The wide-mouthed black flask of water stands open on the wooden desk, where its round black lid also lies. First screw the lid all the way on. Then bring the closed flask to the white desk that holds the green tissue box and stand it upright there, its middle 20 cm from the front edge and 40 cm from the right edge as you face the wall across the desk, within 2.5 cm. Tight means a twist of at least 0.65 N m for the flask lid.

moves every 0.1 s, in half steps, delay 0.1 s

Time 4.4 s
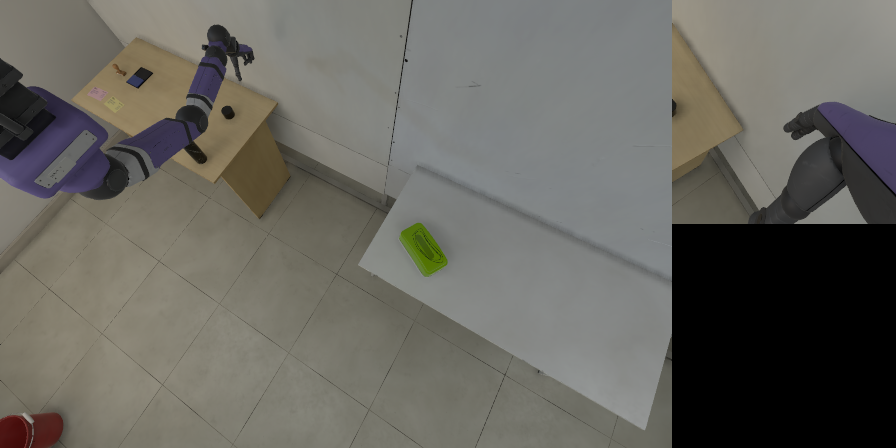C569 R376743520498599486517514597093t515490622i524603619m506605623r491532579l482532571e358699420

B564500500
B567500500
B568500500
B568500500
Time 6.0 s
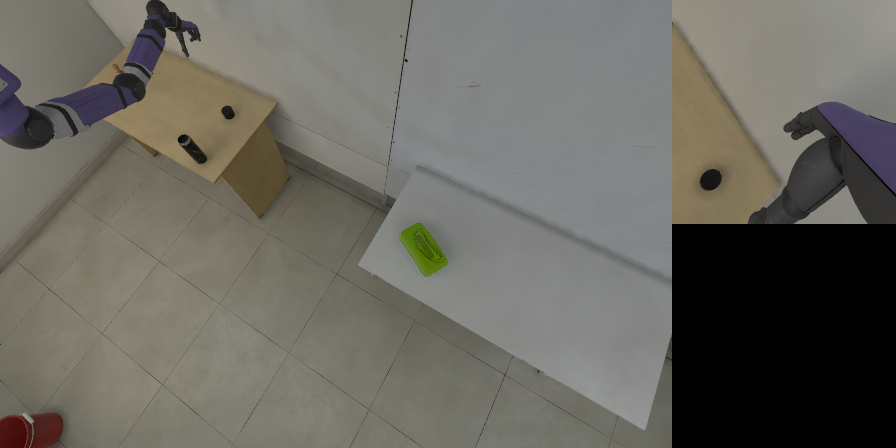C569 R313743559498599486517514597093t515490622i524603619m506605623r491532579l482532571e295699458

R498514501e500514500
R500522500e500522500
R500528500e500530500
R500534500e500538500
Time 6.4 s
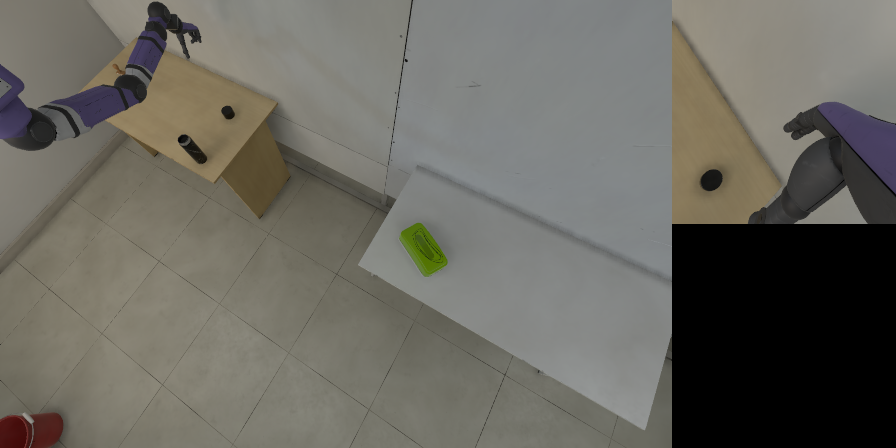C569 R312745559498599486517514597093t515490622i524603619m506605623r491532579l482532571e295702459

R500542500e500544500
R500548500e500546500
R500554500e499546498
R500554500e499546498
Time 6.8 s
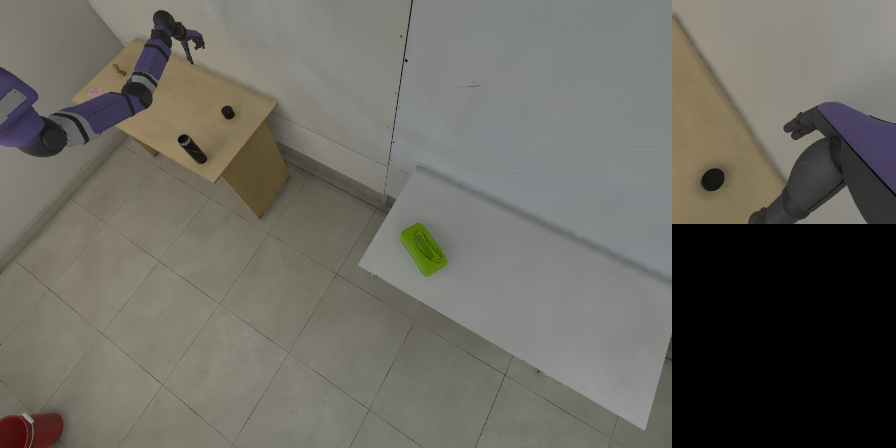C569 R312754559498599486517514597093t515490622i524603619m506605623r491532579l482532571e295711459

R500550500e499546498
R500544500e500544500
R500542500e500542500
R500542500e500542500
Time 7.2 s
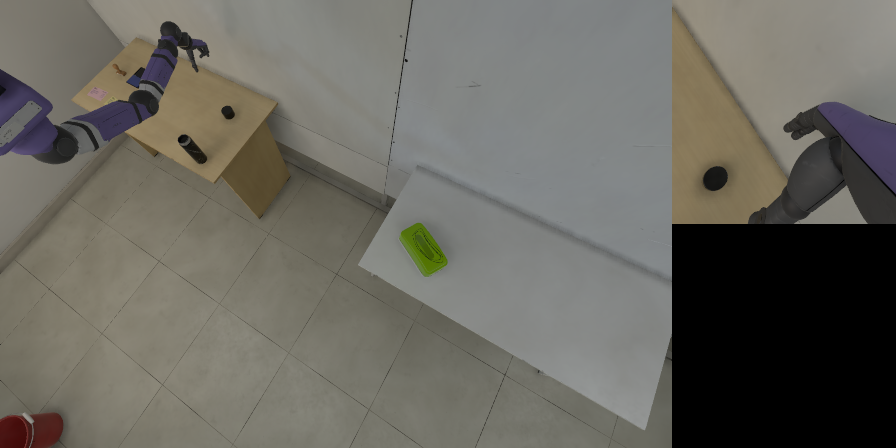C569 R312765559498599486517514597093t515490622i524603619m506605623r491532579l482532571e295720458

R500540500e500542500
R500542500e500542500
R500540500e500542500
R500540500e500542500
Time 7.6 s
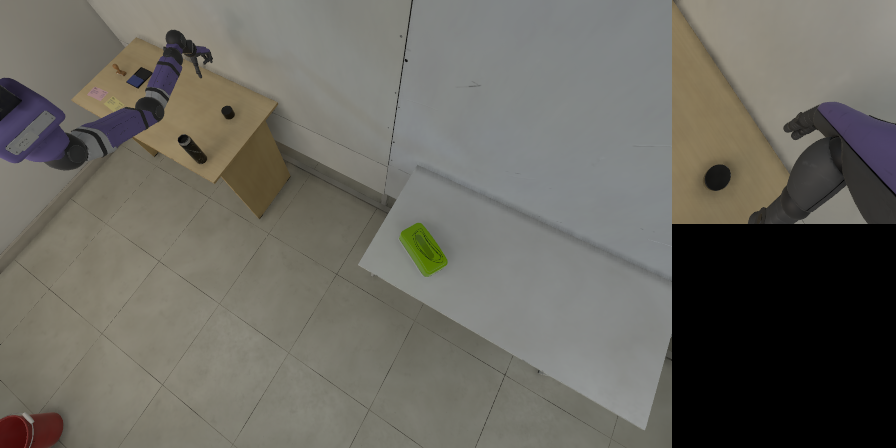C569 R312774559498599486517514597093t515490622i524603619m506605623r491532579l482532571e295729458

R500542500e500542500
R500542500e500542500
R500542500e500542500
R500540500e500542500
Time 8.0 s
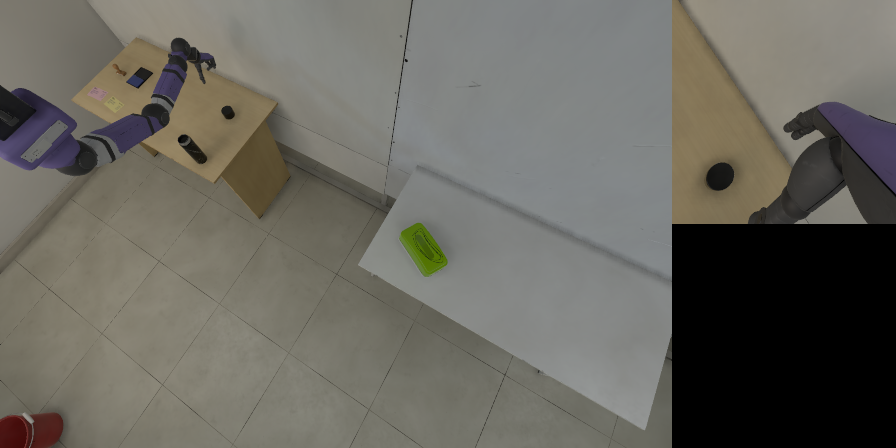C569 R312783559498599486517514597093t515490622i524603619m506605623r491532579l482532571e295738458

R500542500e500542500
R500542500e500542500
R500542500e500542500
R500542500e500542500
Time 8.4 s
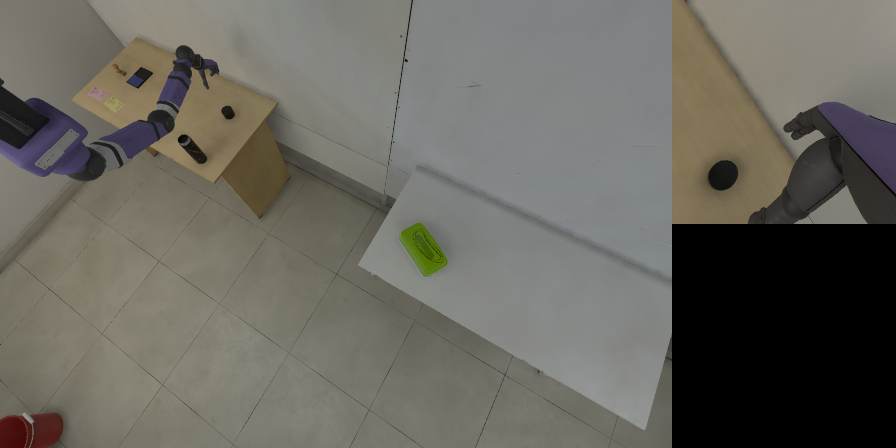C569 R312792559498599486517514597093t515490622i524603619m506605623r491532579l482532571e294747458

R500540500e500542500
R500542500e500542500
R500540500e500542500
R500542500e500542500
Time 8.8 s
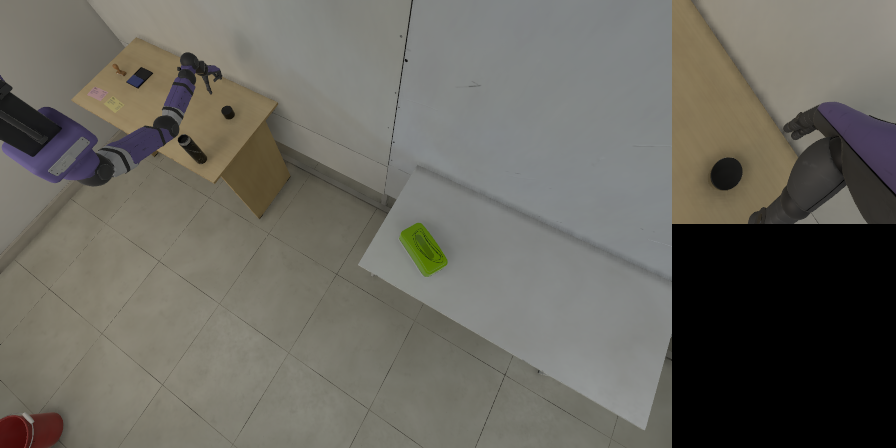C569 R312801559498599486517514597093t515490622i524603619m506605623r491532579l482532571e295756458

R500542500e500542500
R500542500e500542500
R500542500e500542500
R500540500e500542500
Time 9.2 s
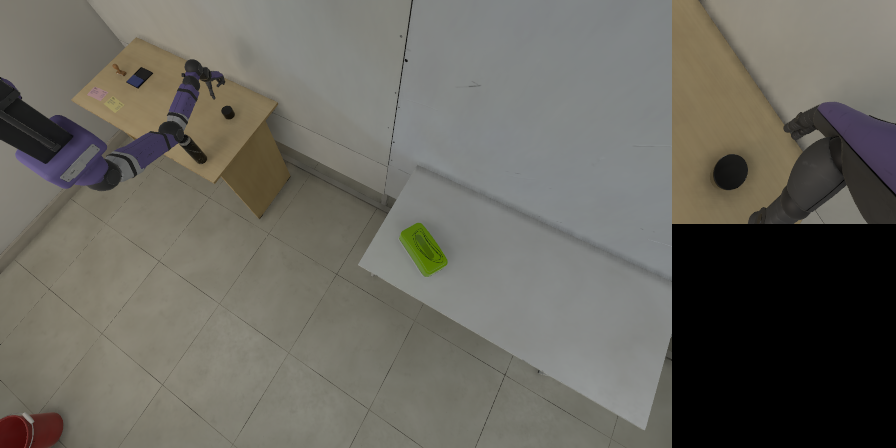C569 R312810559498599486517514597093t515490622i524603619m506605623r491532579l482532571e295765458

R500540500e500542500
R500542500e500542500
R500542500e500542500
R500542500e500542500
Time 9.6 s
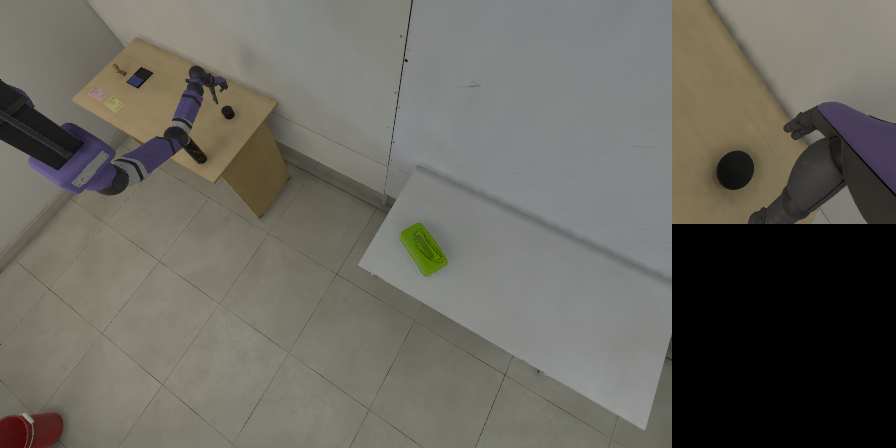C569 R312819559498599486517514597093t515490622i524603619m506605623r491532579l482532571e295774458

R500540500e500542500
R500536500e500540500
R500528500e501538502
R500520500e501528502
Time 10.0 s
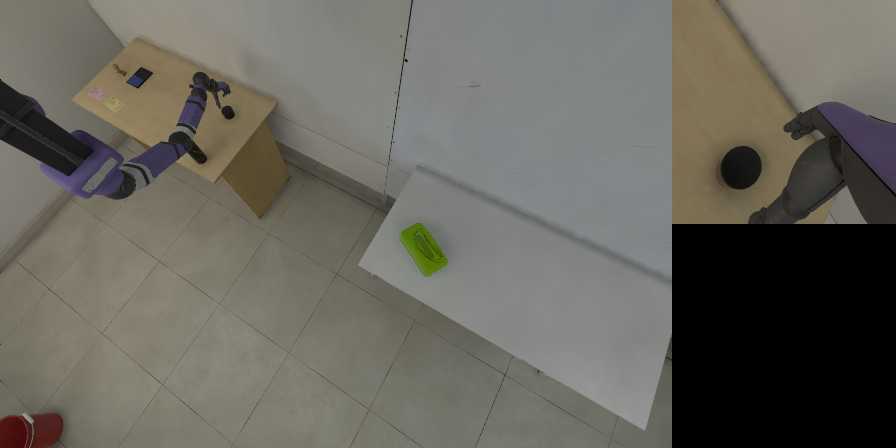C569 R312827559498599486517514597093t515490622i524603619m506605623r491532579l482532571e295783458

R500512500e500514500
Re500504500
R500504500
hold
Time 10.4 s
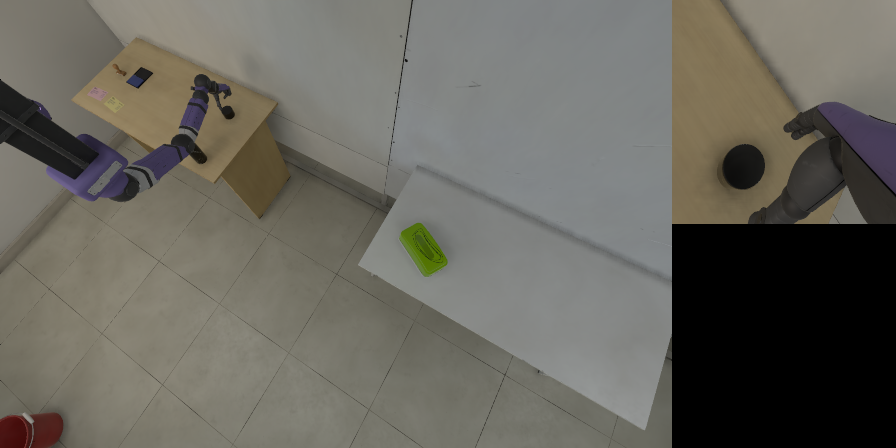C569 R312830559498599486517514597093t515490622i524603619m506605623r491532579l482532571e295787459

hold
hold
R496512501t500505500i500496501m500495500
R488528501
